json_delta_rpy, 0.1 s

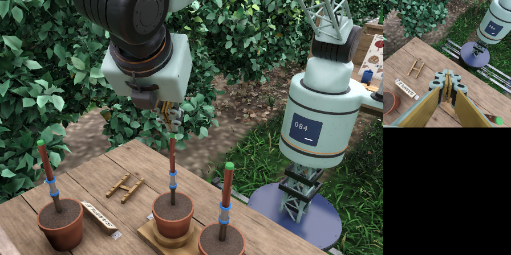R 870 -34 367, -51 -29 -81, -49 87 0, 0. Base. Camera 1275 388 698, -64 -58 -51, -68 73 2

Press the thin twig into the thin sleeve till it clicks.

{"arm": {"position": {"x": -0.5, "y": -0.1, "z": 8.0}}}
